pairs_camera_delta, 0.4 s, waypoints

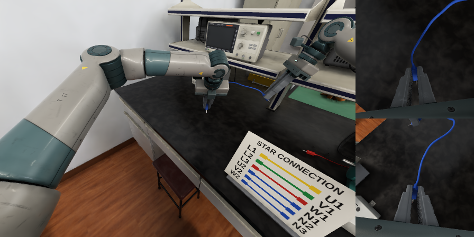R 397 -104 585, -40 64 66, 25 -62 74, 12. L 148 -66 666, 8 42 90, 99 5 -11, 12. Base. Camera 546, 0 -76 -65

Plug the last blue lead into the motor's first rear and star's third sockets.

R: position x=+0 y=+0 z=+0 grip=-12 | L: position x=-1 y=+0 z=+1 grip=-12 | base forward=-7 left=-1 turn_left=-3.1
